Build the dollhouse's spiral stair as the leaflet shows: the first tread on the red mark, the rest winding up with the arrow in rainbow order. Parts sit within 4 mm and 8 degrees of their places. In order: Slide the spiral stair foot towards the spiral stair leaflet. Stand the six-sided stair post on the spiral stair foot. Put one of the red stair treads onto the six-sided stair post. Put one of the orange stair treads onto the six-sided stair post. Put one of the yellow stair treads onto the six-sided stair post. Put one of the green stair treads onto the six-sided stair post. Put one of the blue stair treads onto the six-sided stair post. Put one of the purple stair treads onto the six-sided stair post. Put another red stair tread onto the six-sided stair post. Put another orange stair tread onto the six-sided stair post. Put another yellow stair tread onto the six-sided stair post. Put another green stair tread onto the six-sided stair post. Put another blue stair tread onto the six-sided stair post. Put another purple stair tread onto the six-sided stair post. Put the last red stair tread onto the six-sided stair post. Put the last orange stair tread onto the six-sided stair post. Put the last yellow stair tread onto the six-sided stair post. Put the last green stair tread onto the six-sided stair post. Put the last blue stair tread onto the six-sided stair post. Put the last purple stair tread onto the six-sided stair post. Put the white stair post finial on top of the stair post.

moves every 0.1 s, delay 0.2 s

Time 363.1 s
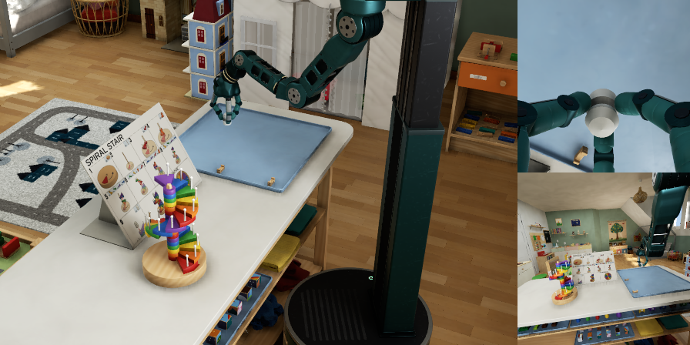C531 R473795837500600500593500464024t500478652i517510652m483510652e537745785

R478476453503482501500i493494496m508493496
R480477445502479500500t500508497i491493495m509492495
R484480440500476498500t500509496i490493494m511491494
R488484437499475496500t500510496i489492494m512490494
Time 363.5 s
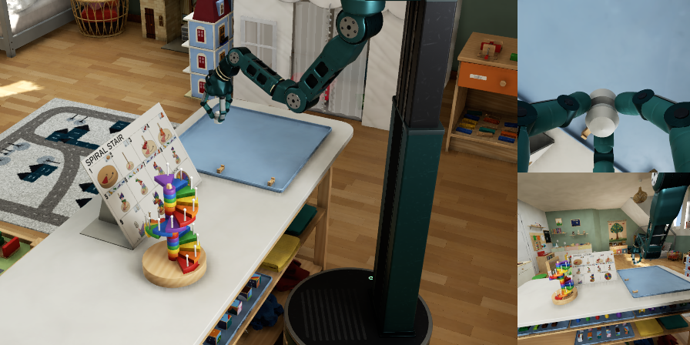C531 R465787823497600504599503483024t500478652i517510652m483510652e535747778

R491486436499474495500i489492494m512490493
R493486436498472494500i489492494m512490493
R494485436498471493500i489492494m512490493
R494483437498471493500i489492494m511490493
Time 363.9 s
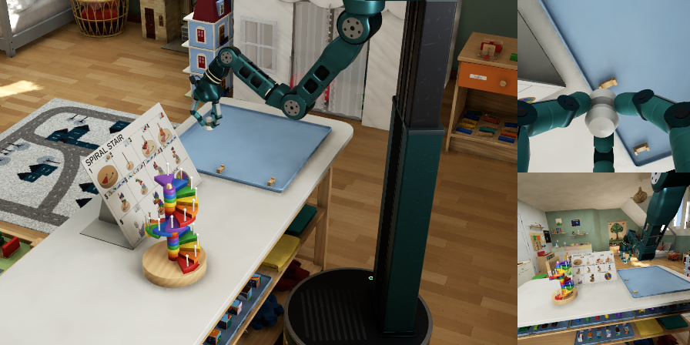C531 R460780799500600504599500515024t500478652i517510652m483510652e531748770

R492481437498470494500i489492494m511490493
R490479438499470494500i489492495m511490494
R489476439499471495500i489492495m511490494
R488473441499473496500i489492495m511490494
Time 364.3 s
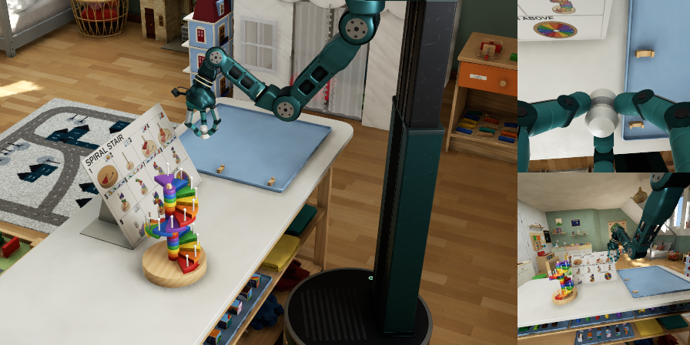C531 R458773771507600505582492556024t500478652i517510652m483510652e523745762

R487471442499475497500i489492494m511490494
R488470442498477498500t500507497i494494496m507492496
R489469442498479499500i494494496m507492496
R490469443498481500500i494494497m507492496
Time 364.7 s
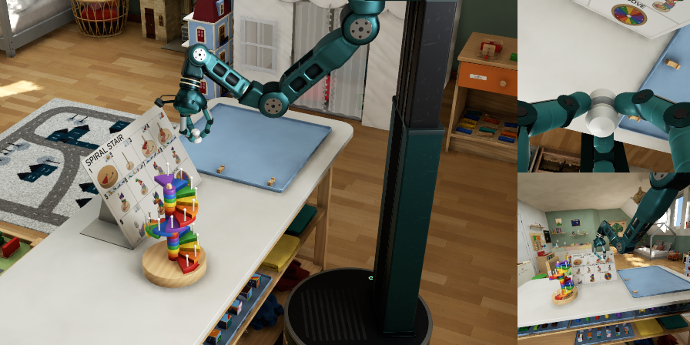C531 R453762745511599509551487585024t500478652i517510652m483510652e511736751

R492469442497483500500t500508497i494494497m507492496
R494470442497485501500i494494497m507492496
R496473441497488502500i494494497m507492496
R498476439497490502500i493493496m508492495
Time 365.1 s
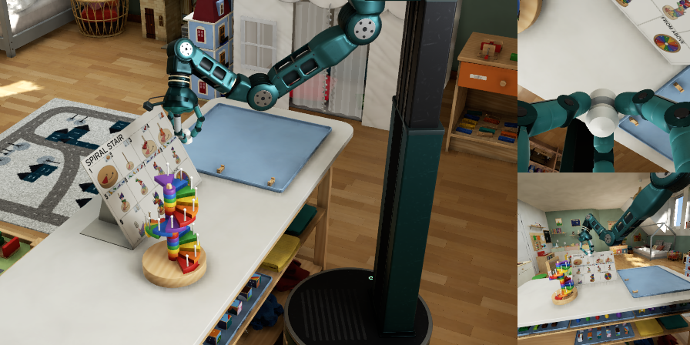C531 R448747716509599509519489598024t500478652i517510652m483510652e501723738

R500482438496493502500t500509496i492493495m509491495
R501490437495497503500t500510496i490492495m510490494
R501502440495501503500t500511495i489491494m511489493
R501515446495505504500i490491494m511489493
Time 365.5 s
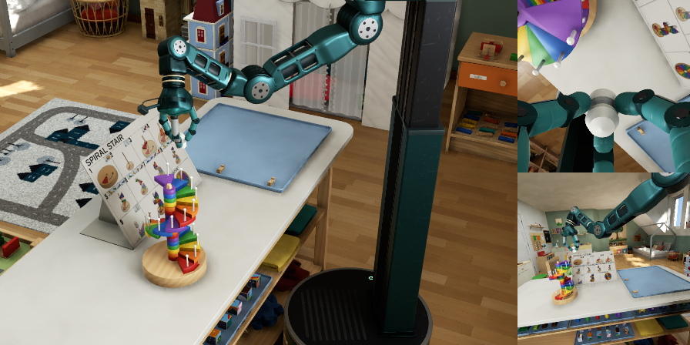C531 R447737689506600506503493600024t500478652i517510652m483510652e498711723

R500520459496506504500i490492494m511489493
R499519475497505503500i490492495m511489494
R499513489498504502500i490492495m511489494
R500506497i490492495m511489494
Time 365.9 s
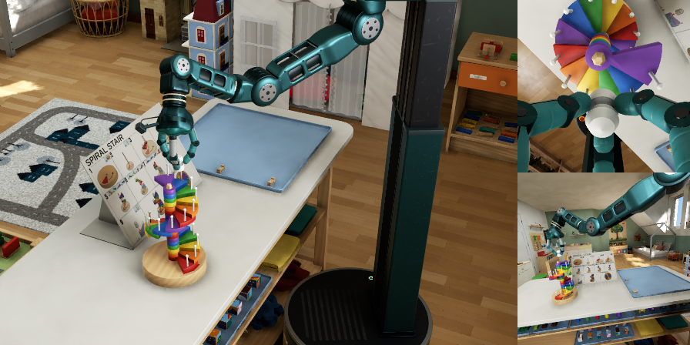C531 R448741665501600501508499600024t500479652i517510652m483510652e502708712

Ri490492495m511489494
Ri490492494m511489493
Ri490492494m511489493
R497501501i490492494m511489493
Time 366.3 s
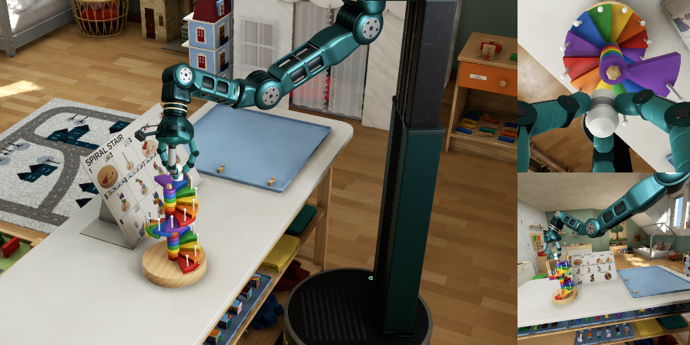C531 R447745662500600499511501599024t500479652i517510652m483510652e503710711

R491503501500500499500i490492495m511489494
R487505501501500499500i490492495m511489493
R486507502i490492495m511489493
R489508501500500500500i490492495m511489493
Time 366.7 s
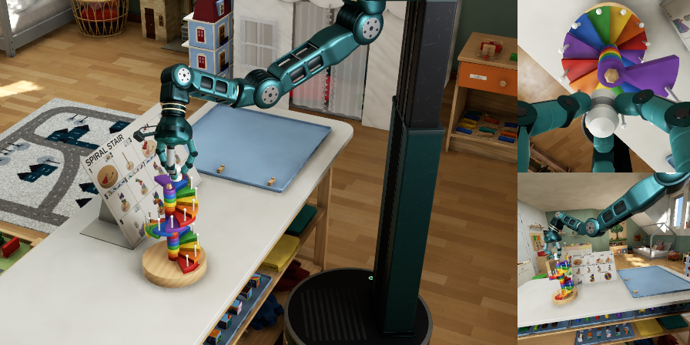C531 R446745662500600499511501599024t500479652i517510652m483510652e502708711

R495507500i490492495m511489494
R499507500i490492495m511489494
R500507500i490492495m511489494
R500507500i490492495m511489493
